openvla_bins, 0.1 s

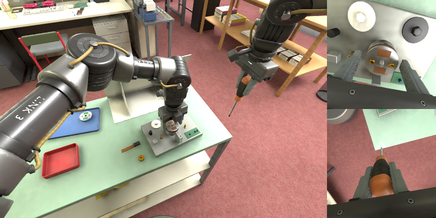R 277 -72 552, 0 65 76, -35 -71 61, 29. L 38 70 703, 0 66 76, 89 -35 30, 72. Base. Camera 650, 0 -65 -76

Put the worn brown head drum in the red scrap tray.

128 128 128 128 128 128 0 128 129 129 128 128 128 167 128 128 128
